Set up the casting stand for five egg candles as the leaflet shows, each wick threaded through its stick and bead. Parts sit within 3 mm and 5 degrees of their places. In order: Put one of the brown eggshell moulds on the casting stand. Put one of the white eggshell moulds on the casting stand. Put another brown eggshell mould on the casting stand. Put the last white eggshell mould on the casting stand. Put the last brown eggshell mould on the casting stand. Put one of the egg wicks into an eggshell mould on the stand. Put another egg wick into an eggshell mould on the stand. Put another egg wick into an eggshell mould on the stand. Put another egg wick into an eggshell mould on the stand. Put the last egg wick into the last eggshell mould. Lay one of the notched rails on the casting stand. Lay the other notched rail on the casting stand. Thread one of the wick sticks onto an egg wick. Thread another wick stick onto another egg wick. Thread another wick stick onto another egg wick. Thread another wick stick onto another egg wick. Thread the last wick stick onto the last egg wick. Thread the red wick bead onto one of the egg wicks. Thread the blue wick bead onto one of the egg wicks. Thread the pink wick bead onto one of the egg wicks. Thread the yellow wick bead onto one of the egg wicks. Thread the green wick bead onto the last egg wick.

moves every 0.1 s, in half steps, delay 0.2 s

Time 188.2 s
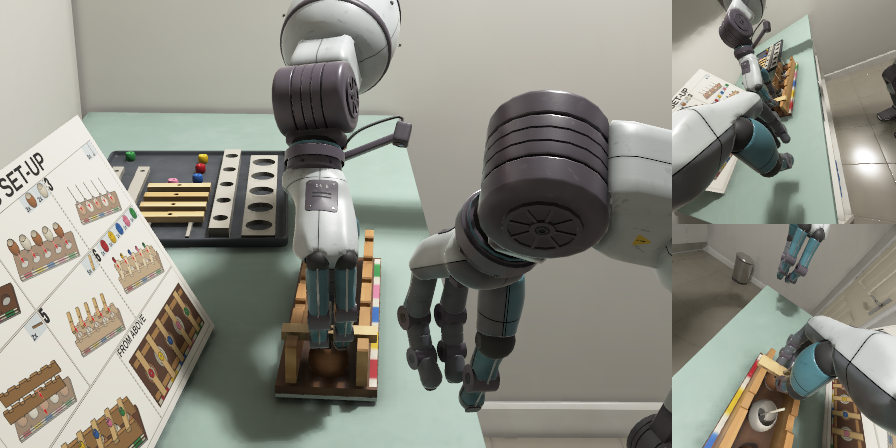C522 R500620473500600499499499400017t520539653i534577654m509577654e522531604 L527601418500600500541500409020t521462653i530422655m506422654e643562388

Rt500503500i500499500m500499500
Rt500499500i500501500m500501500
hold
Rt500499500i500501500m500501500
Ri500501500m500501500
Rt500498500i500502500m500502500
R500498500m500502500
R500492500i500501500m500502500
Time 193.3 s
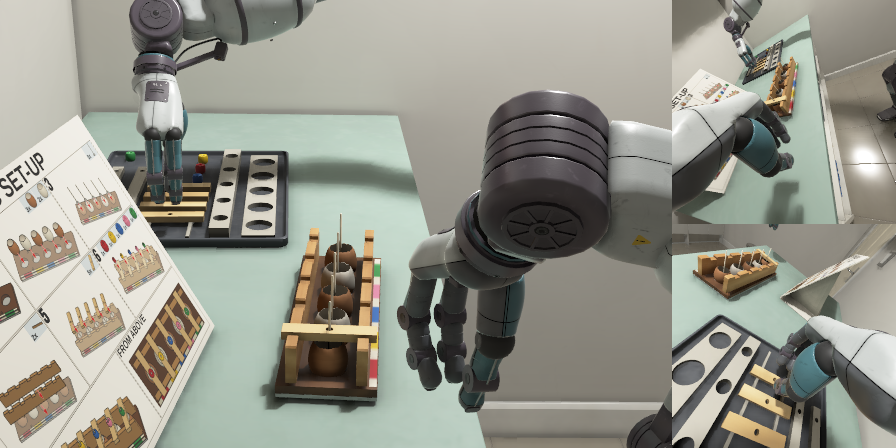C522 R438621581500600500504500400025t521536653i534581654m509580654e533537641 L527601418500600500541500409020t521462653i530422655m506422654e643562388

R500534498
R500526498500500500500
R500514498
R500508496
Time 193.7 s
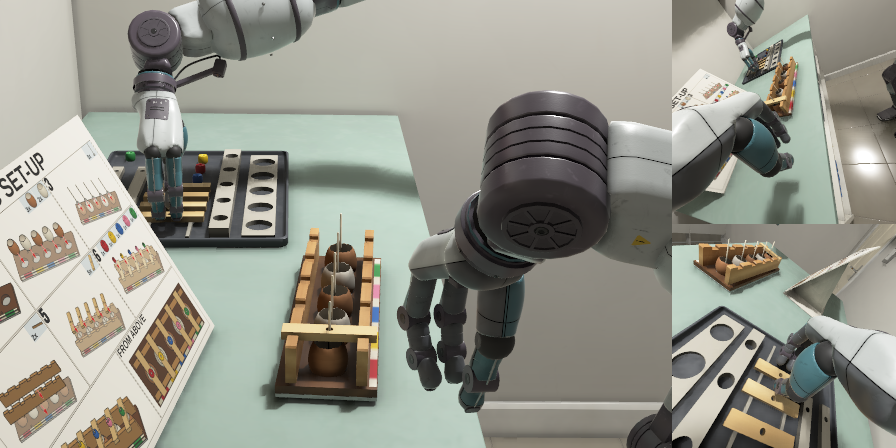C522 R437628581500600500505499400025t521536653i534581654m509580654e533541637 L527601418500600500541500409020t521462653i530422655m506422654e643562388

R500502498
Rt500502500m500498500
R500502500t500505500i500496500m500495500
hold
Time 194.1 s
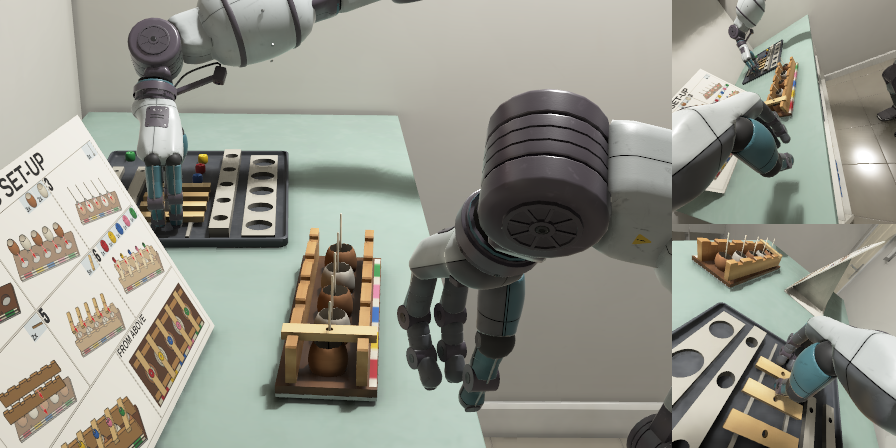C522 R437630581500600500505500400024t521536653i534581654m509580654e533542637 L527601418500600500541500409020t521462653i530422655m506422654e643562388

Rt500504500m500495500
Rt500499500i500496500m500501500
Rt500503499i499500500m500499499
Rt501508497i499498499m500497498
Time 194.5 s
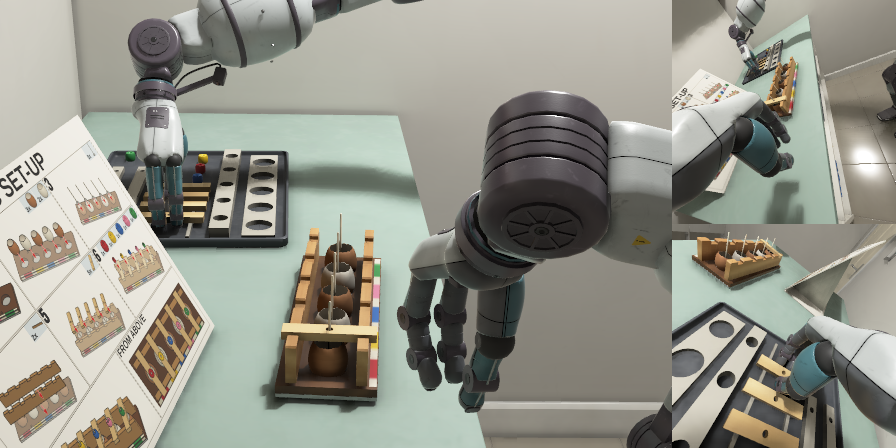C522 R437630581500600500505500400018t521539654i534578654m509576655e533542637 L527601418500600500541500409020t521462653i530422655m506422654e643562388

Rt501513497i499497499m500494498
hold
Rt501510498i500495499
hold
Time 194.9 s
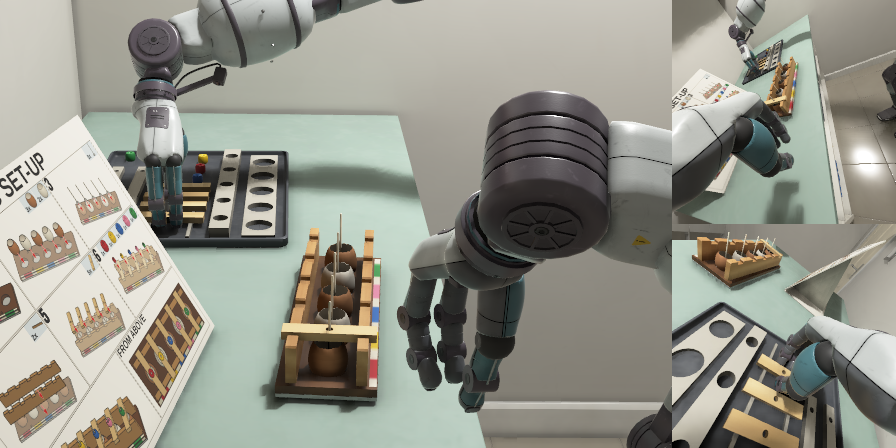C522 R437630581500600500505500400015t522541653i533578654m509576654e533542637 L527601418500600500541500409020t521462653i530422655m506422654e643562388

hold
R500494500
R502484500
R506474492
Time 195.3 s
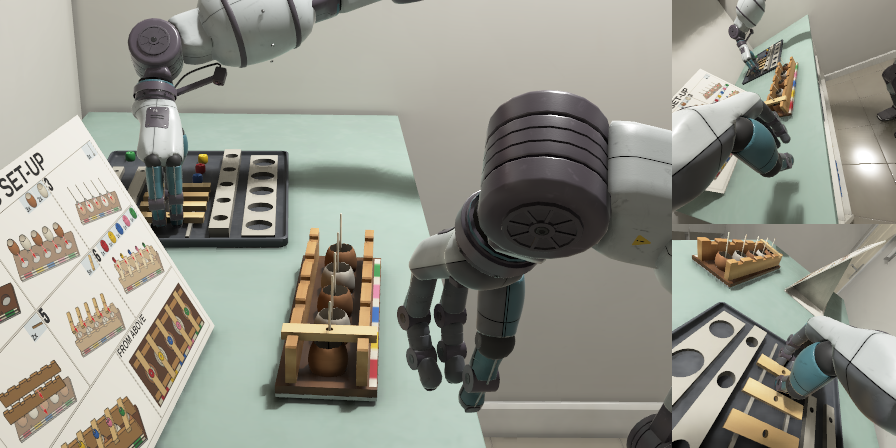C522 R437630581500600500505500400015t522541653i534577654m509576655e533542637 L527601418500600500541500409020t521462653i530422655m506422654e643562388

R512468484e503476522
R521462471
R529458457
R540464441500502500500
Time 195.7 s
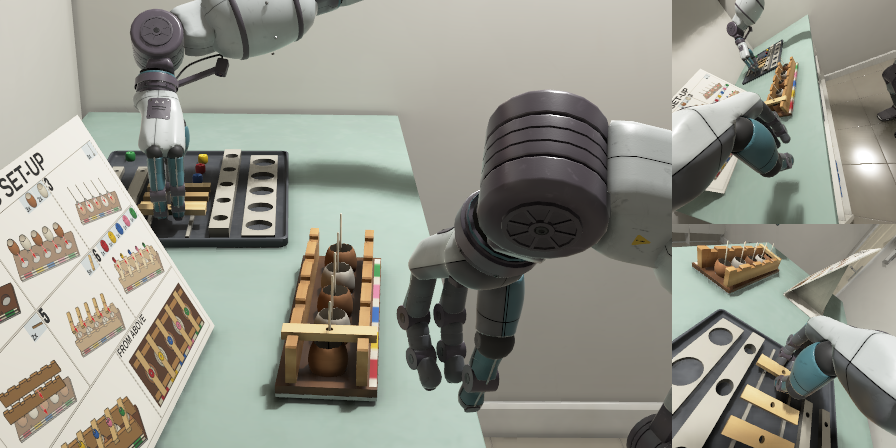C522 R439624579500600500505500400015t522541653i534577654m509576655e534537642 L527601418500600500541500409020t521462653i530422655m506422654e643562388

R548466431e507478528
R554470422e503480520
R559478418498502500500e502484512
R559480414e500488506
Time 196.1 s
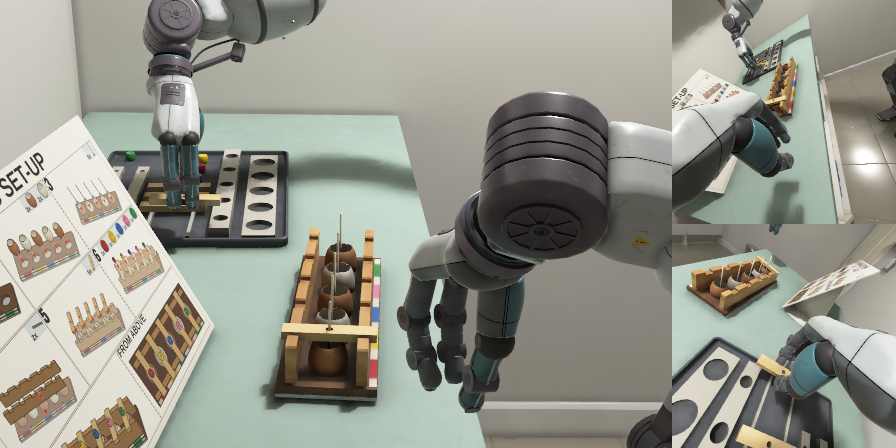C522 R448616565500600500504500400015t522541653i534577654m509576655e535533648 L527601418500600500541500409020t521462653i530422655m506422654e643562388

R557476416e496486500
R561480416498502498500e494488494
R559478414e492486490
R557476414498502500500e488484484
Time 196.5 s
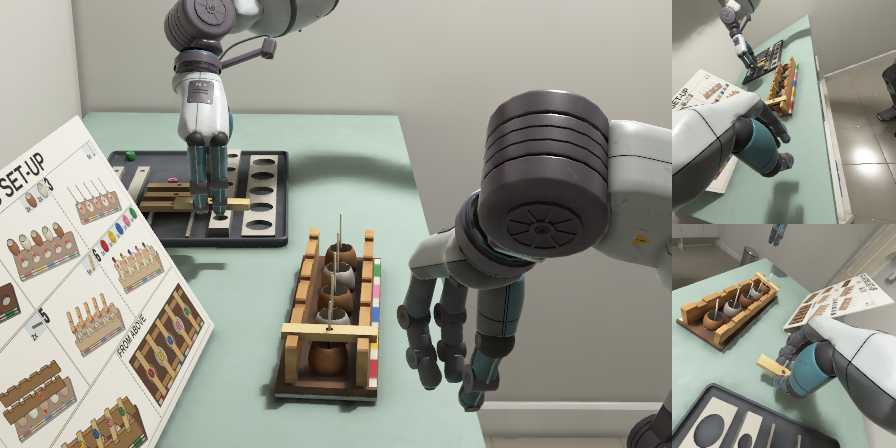C522 R461612546500600500503500400015t522541653i534577654m509576655e534530648 L527601418500600500541500409020t521462653i530422655m506422654e643562388

R561482416e487488480
R559478414e487486476
R559478414498502500500e485484470
R559478414e483482465
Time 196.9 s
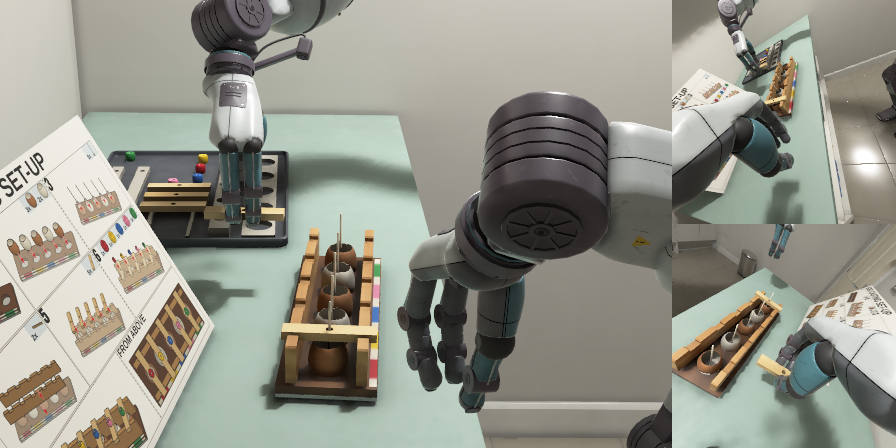C522 R474607527500600499501499400015t522541653i534577654m509576655e531526643 L527601418500600500541500409020t521462653i530422655m506422654e643562388

R561482416e481484461
R559480416500502500500e481484457
R557480418e483484453
R552488424498502500500e485488454
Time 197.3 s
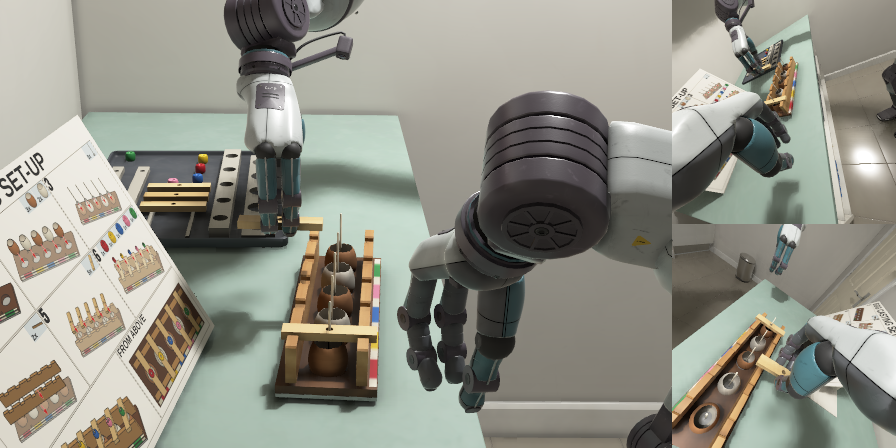C522 R487603509500600499500499400015t522541653i534577654m509576655e527522635 L527601418500600500541500409020t521462653i530422655m506422654e643562388

R544498435e487494458
R535508451e489500466
R525510463
R515512476
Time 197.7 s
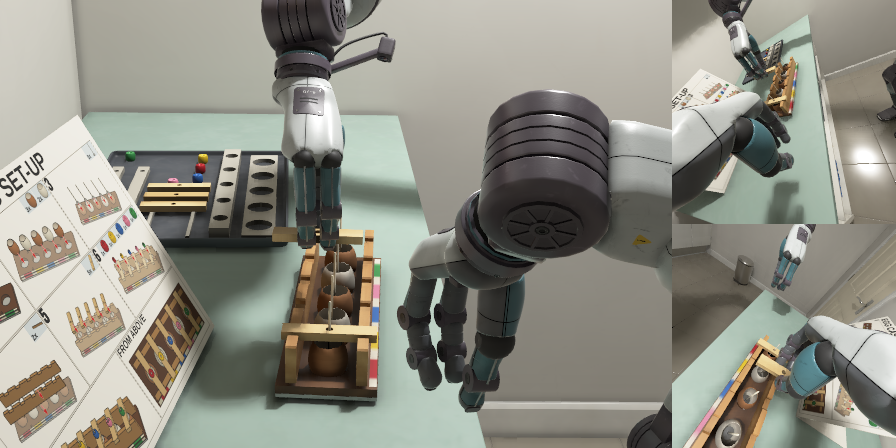C522 R498601493500600499499499400015t522541653i534577654m509576655e524520625 L527601418500600500541500409020t521462653i530422655m506422654e643562388

R508516488
R504516498
R502512500
R498508500
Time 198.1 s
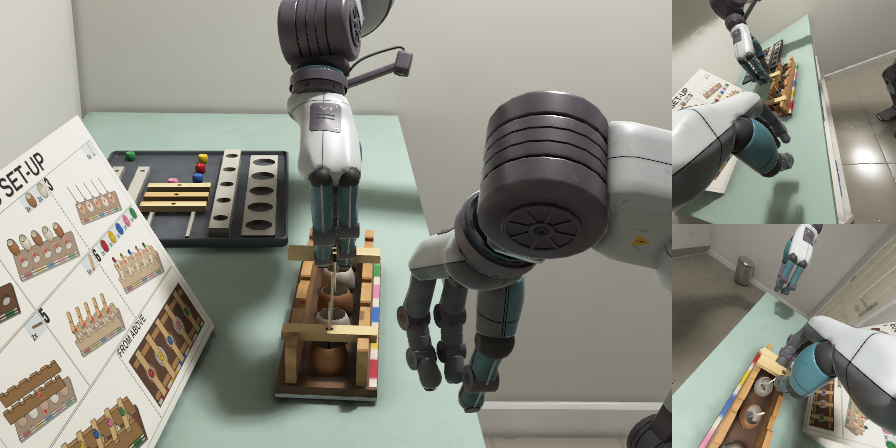C522 R501605489500600499499499400015t522541653i534577654m509576655e524522622 L527601418500600500541500409020t521462653i530422655m506422654e643562388

R498506500
R500504500
hold
hold
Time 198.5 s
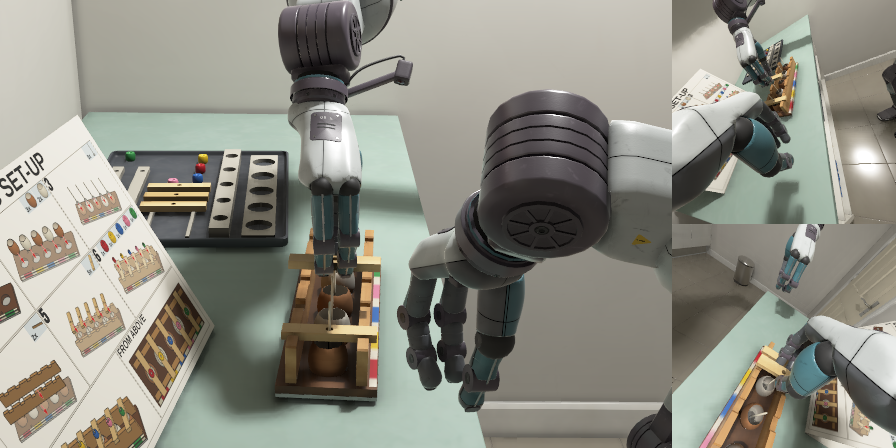C522 R501606489500600499499499400015t522541653i534577654m509576655e524523622 L527601418500600500541500409020t521462653i530422655m506422654e643562388

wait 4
R498504502498502500500
R498508502
R498514502498502500500
R498518500
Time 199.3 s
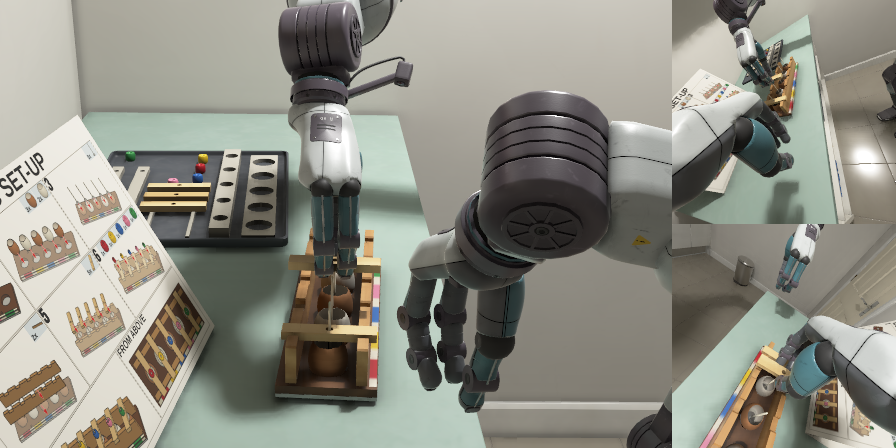C522 R501607489500600498498498400015t522541653i534577654m509576655e524524623 L527601418500600500541500409020t521462653i530422655m506422654e643562388

R498526500
R500530500
R500532500e500510494
R500532498
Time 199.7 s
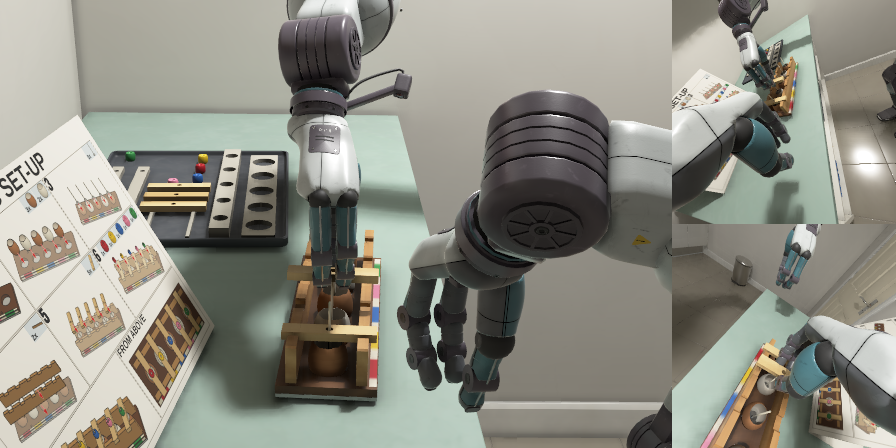C522 R500612489500600497497497400015t522541653i534577654m509576655e525527622 L527601418500600500541500409020t521462653i530422655m506422654e643562388

R500530498
R502526500
R500516500t500509497i499495498m499494498
R498508500
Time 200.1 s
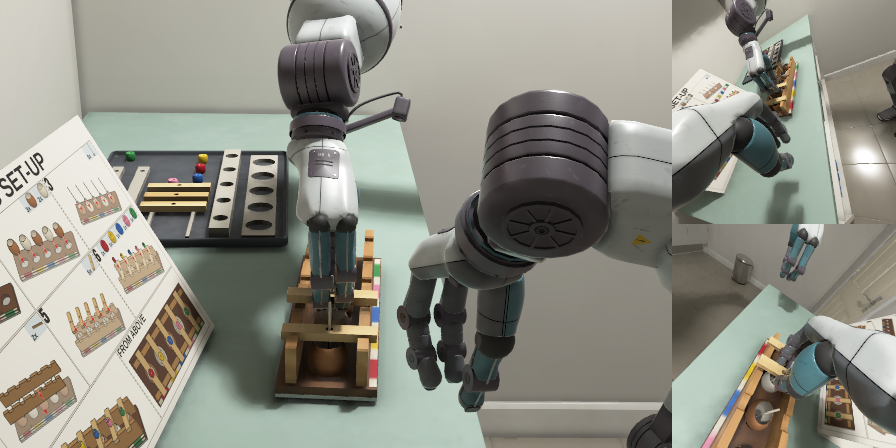C522 R500618489500600497497497400015t522541653i534577654m509576655e525530621 L527601418500600500541500409020t521462653i530422655m506422654e643562388

R500504500
hold
hold
hold
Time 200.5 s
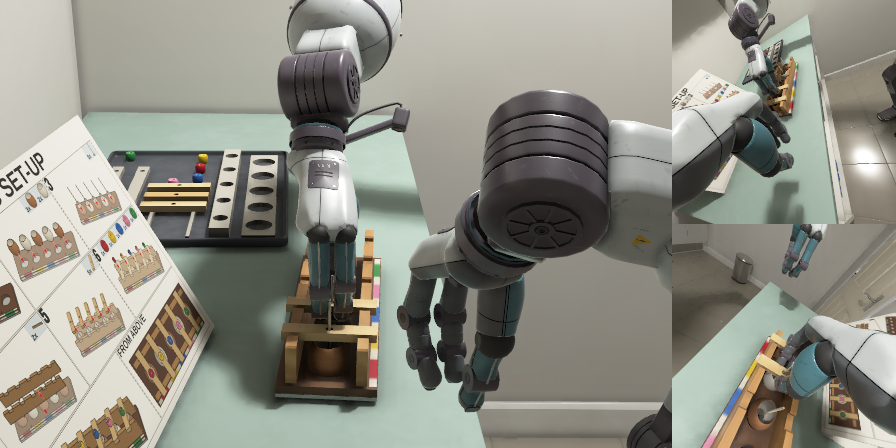C522 R500620489500600497497497400015t521540653i533577654m509576654e525530621 L527601418500600500541500409020t521462653i530422655m506422654e643562388

Rt500505499i500498500m500498499
Rt500499500i500499500m500499500
R500500500500498500500i500501500m500501500
hold
Rt500499500i500501500m500501500
Ri500502500m500502500
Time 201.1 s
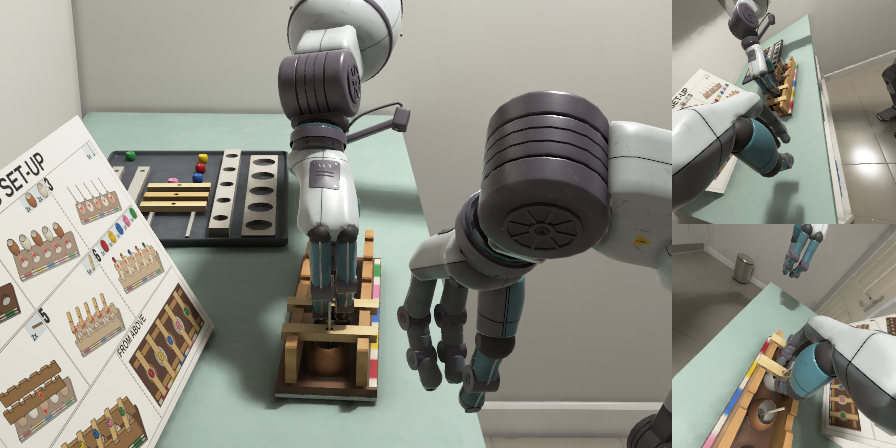C522 R500620489500600497498497400019t521538653i534578654m509577655e525531621 L527601418500600500541500409020t521462653i530422655m506422654e643562388

Rt500498500i500502500m500502500
hold
R500494500500502500500m500502500
R500484500t500499500
R500466500
R498452502e496470508
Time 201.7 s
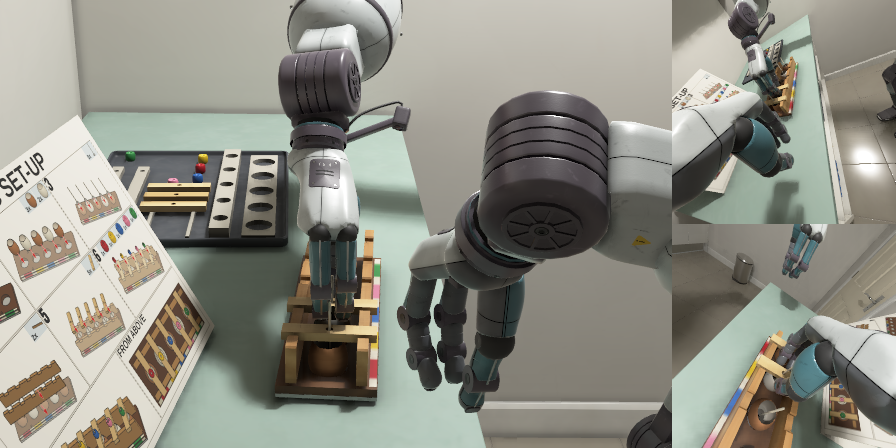C522 R501618489500600497497497400023t521536653i534580654m509580655e525530621 L527601418500600500541500409020t521462653i530422655m506422654e643562388

R498436504i500501500e496462512
R496430508e500462516
R487434522e503466524
R479446533
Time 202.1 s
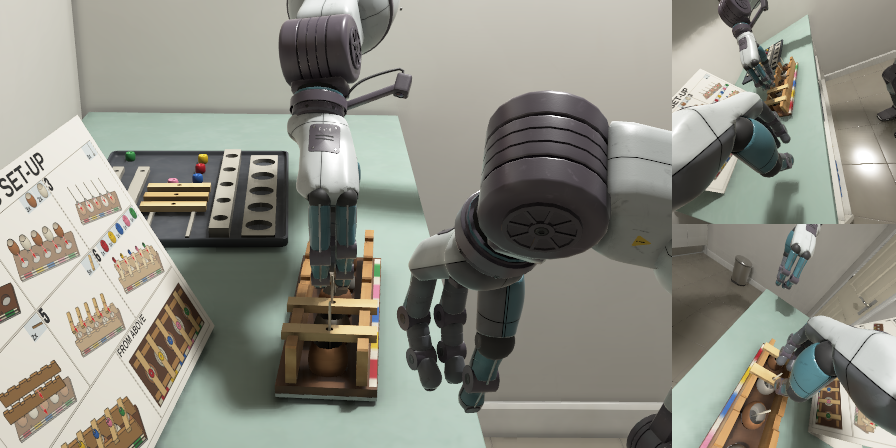C522 R500605490500600497497497400024t521536653i534581654m509580655e524522624 L527601418500600500541500409020t521462653i530422655m506422654e643562388

R471468549
R460484563500498500500
R454502575e517506549
R449516583502498498500e519510547
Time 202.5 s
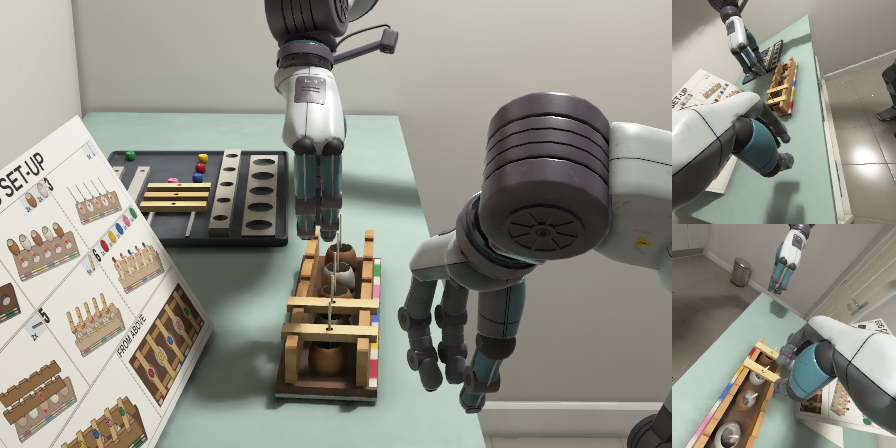C522 R494597500499600497498497400024t521536653i534581654m509580655e527520632 L527601418500600500541500409020t521462653i530422655m506422654e644562388

R447524586502498498500e519516547
R445524588e521518545
R445524588502498500500e521518541
R445520586e519514535
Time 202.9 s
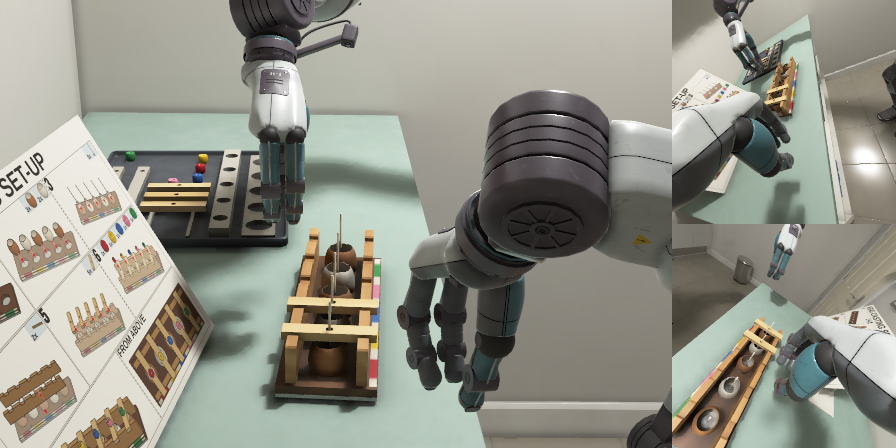C522 R482601518500600498499498400024t521536653i534581654m509580655e531523643 L527601418500600500541500409020t521462653i530422655m506422654e644562388

R447524586502498500500e517516531
R445524586e515516526
R443522588500498500500e513512522
R445524586e512512516
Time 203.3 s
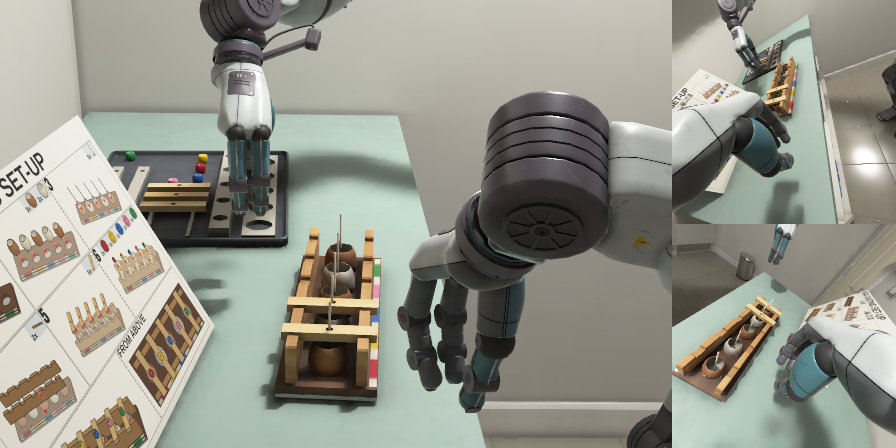C522 R470606538500600498501498400024t521536653i534581654m509580655e535527650 L527601418500600500541500409020t521462653i530422655m506422654e643562388

R447526588502498500500
R445522588
R445524586
R447524586502498500500e500510496
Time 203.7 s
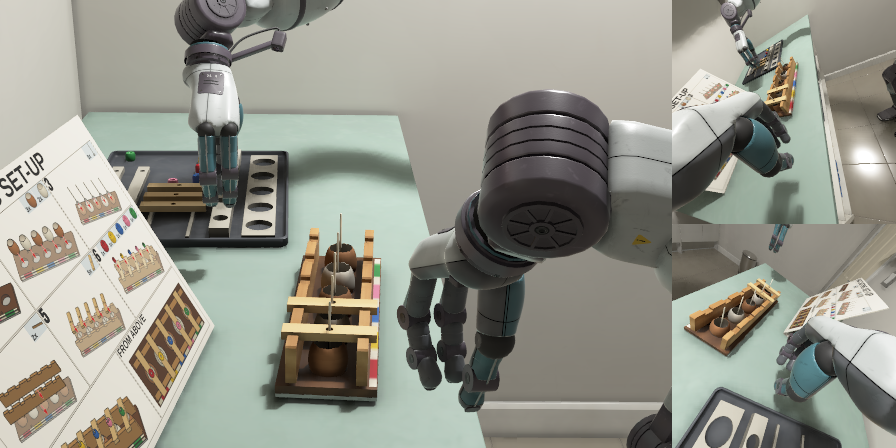C522 R458611557500600498502498400024t521536653i534581654m509580655e537530653 L527601418500600500541500409020t521462653i530422655m506422654e643562388

R447524586e496506490
R445520584502498500500e492510484
R450522581e491514480
R454520573e489512476
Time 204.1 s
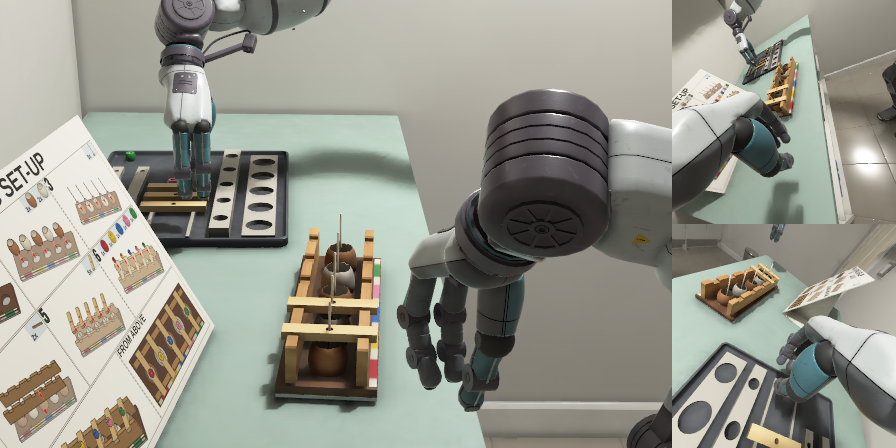C522 R445617578501600498504498400024t521536653i534581654m509580655e537533651 L527601418500600500541500409020t521462653i530422655m506422654e643562388

R462514559
R473512545
R481512531504498500500
R487504518
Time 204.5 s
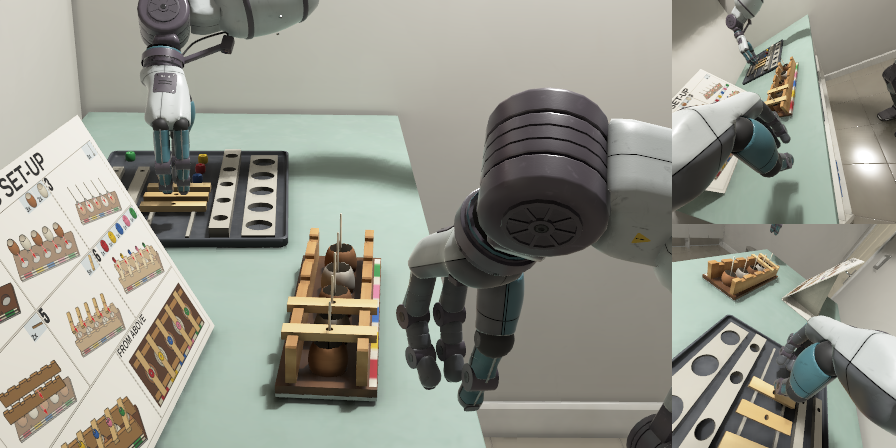C522 R438620590501600498504498400024t521536653i534581654m509580655e535536646 L527601418500600500541500409020t521462653i530422655m506422654e643562388

R494500508
hold
hold
hold
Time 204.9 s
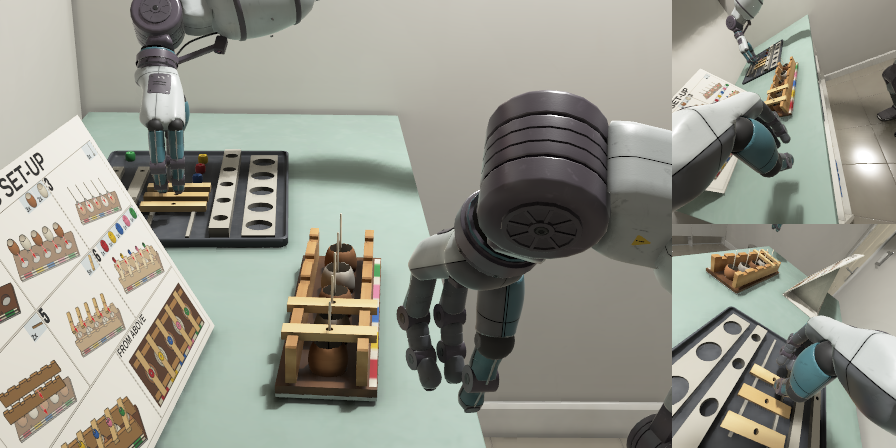C522 R437620592501600500505500400024t521536653i534581654m509580655e534536644 L527601418500600500541500409020t521462653i530422655m506422654e643562388

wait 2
R500508500
R500516500500502502500
R502528500
R502532500
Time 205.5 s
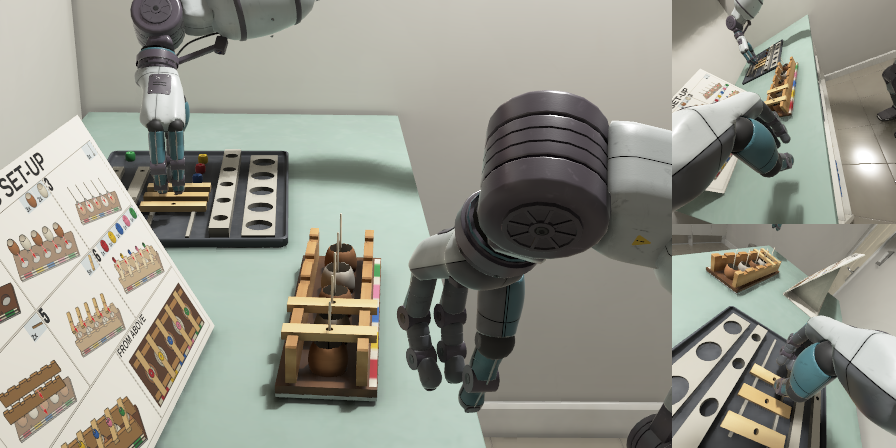C522 R437621592500600500505500400024t521536653i534581654m509580655e534537644 L527601418500600500541500409020t521462653i530422655m506422654e643562388

R500532500
R498526500
R500518500
R500512500t501501500m500498500
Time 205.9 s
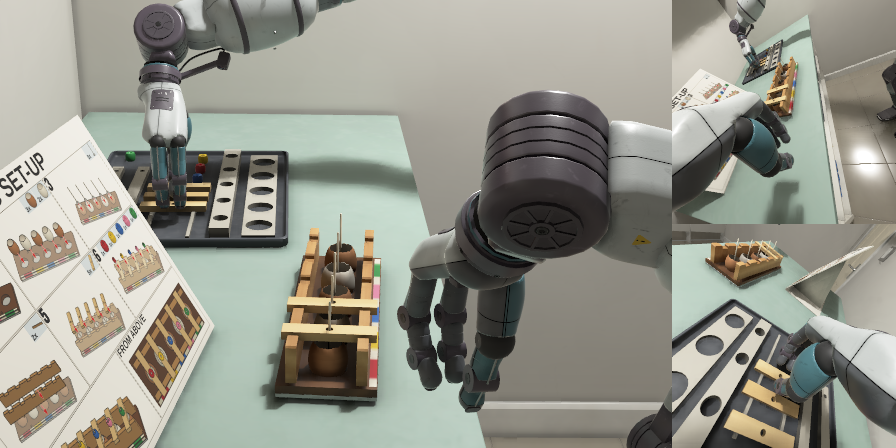C522 R437628592500600500504500400024t521536653i534581654m509580655e534541642 L527601418500600500541500409020t521462653i530422655m506422654e643562388

Rt501504500i500496500m500495500
R500502500m500495500
Rt500504500m500495499
R500502500t500499500i500496500m500499499
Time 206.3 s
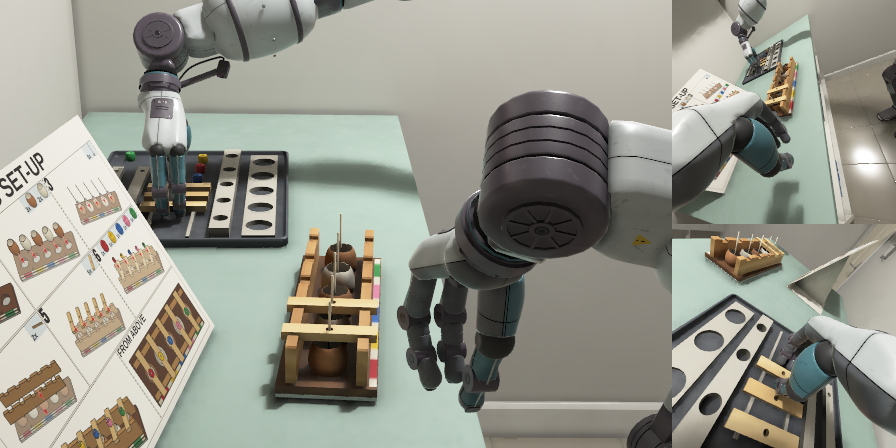C522 R437630592500600500504500400020t522538653i534579654m509577655e534541641 L527601418500600500541500409020t521462653i530422655m506422654e643562388

Rt500502499i499500500m500498499
Rt500507498i499499499m500497499
Rt501512497i499497499m500495499
Ri500496499m500495498
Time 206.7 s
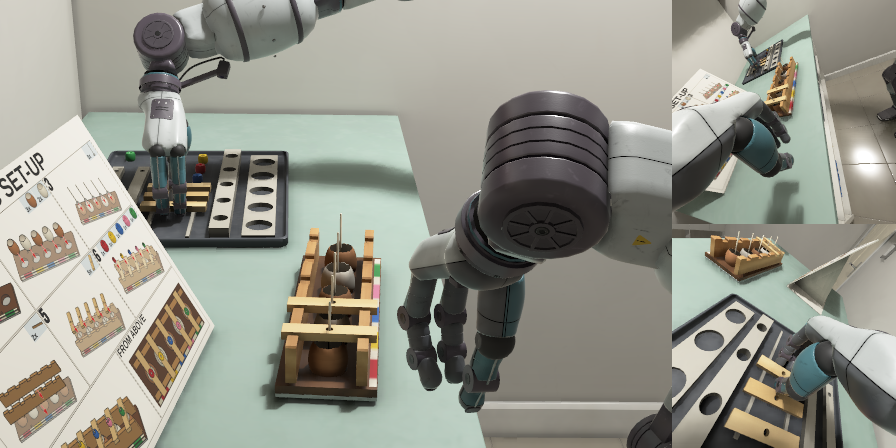C522 R437630592500600500504500400018t521538653i533577654m509576654e534542641 L527601418500600500541500409020t521462653i530422655m506422654e643562388

hold
Ri500495499m499494498
hold
R500492500
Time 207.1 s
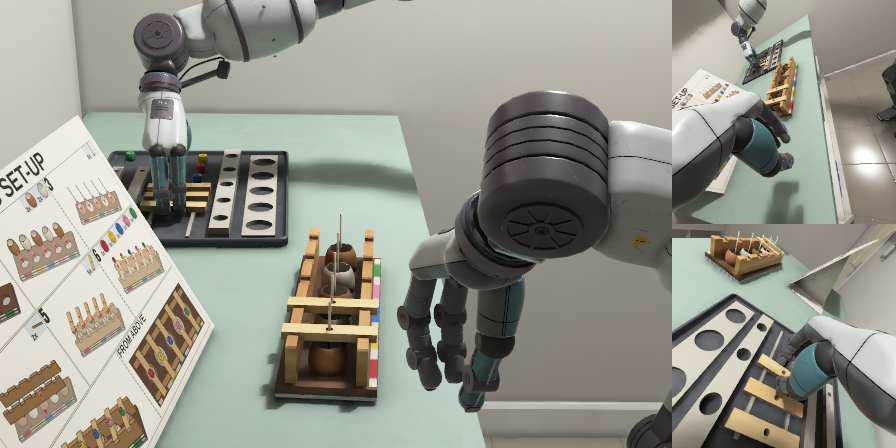C522 R437630592500600500504500400016t522540653i533577654m509575654e534542641 L527601418500600500541500409020t521462653i530422655m506422654e643562388

R502484498e500484510
R506474492
R515466482
R525460469
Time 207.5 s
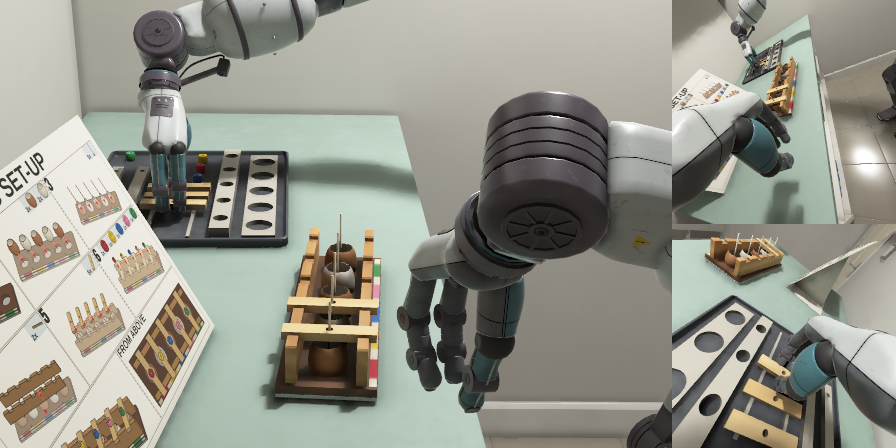C522 R437628592499600500504500400015t522540653i534577654m509575655e535539643 L527601418500600500541500409020t521462653i530422655m506422654e643562388

R533458455498502500500
R546462439
R554466428e513476534
R561470418498502500500e509474528
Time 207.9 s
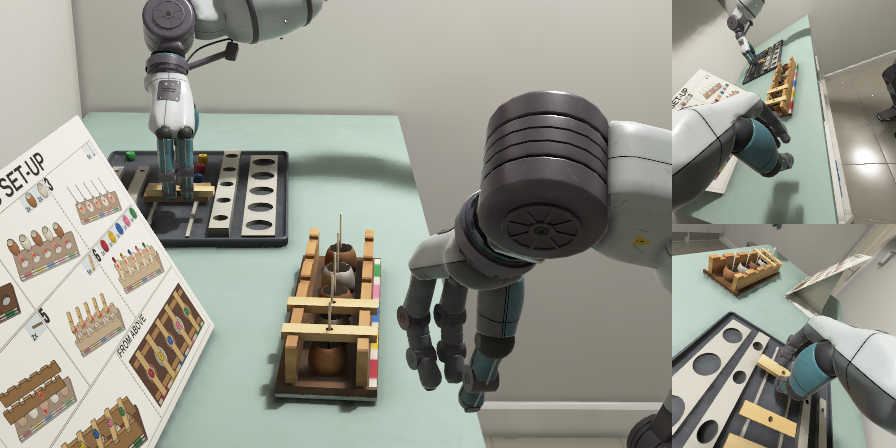C522 R443619584499600500503500400015t522540653i534577654m509575655e538535652 L527601418500600500541500409020t521462653i530422655m506422654e643562388

R563474414e507480520
R567478412e504486510
R565476412498502498500e500486504
R565478412e496486500
